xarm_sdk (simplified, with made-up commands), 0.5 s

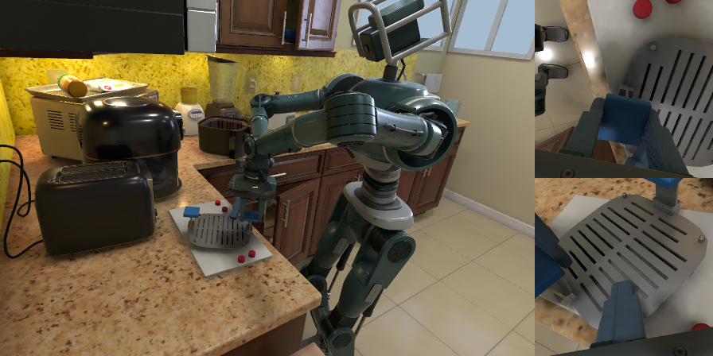R 472 62 36, 49 63 -60, 79 -62 0, 0. L 433 126 67, 4 0 -100, 99 -10 4, 39. Base. Camera 577 883 549, -21 -88 -42, -98 20 8
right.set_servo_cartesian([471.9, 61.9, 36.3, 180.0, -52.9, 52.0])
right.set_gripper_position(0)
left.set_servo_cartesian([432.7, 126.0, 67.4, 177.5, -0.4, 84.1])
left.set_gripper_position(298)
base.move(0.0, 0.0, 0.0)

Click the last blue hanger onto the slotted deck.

right.set_servo_cartesian([474.1, 60.6, 26.8, 180.5, -51.6, 51.3])
right.set_gripper_position(2)
left.set_servo_cartesian([436.7, 126.3, 69.4, 179.6, -0.1, 84.0])
left.set_gripper_position(225)
base.move(0.1, 0.0, 0.0)
